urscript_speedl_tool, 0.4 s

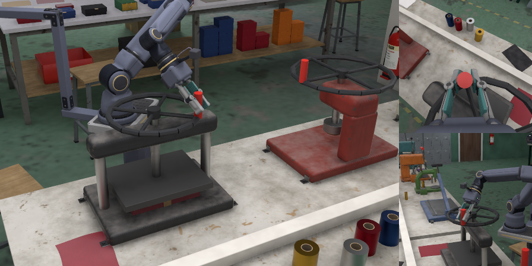R 7 581 1248, 61 73 -32, -47 0 -88, 23. Camera 934, 0 47 88, 100 -1 0

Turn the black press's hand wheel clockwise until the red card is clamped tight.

speedl(in_tool([0.008, 0.085, 0.010, -0.07, 0.06, 0.08]), a=5)
rq_move(220)
